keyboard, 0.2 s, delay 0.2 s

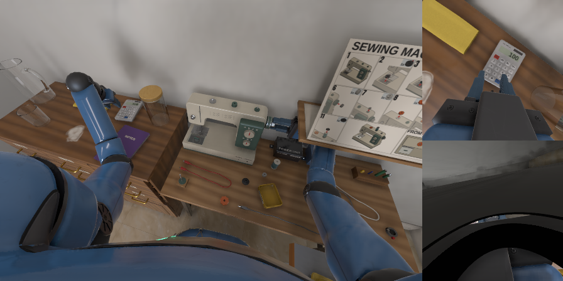R 288 552 494, -96 0 29, 1 100 1, 31. L -471 529 595, -9 87 49, 98 0 18, 36. Base. Camera 757, 0 81 59, 100 0 0

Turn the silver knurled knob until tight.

R> i17 l5 z11
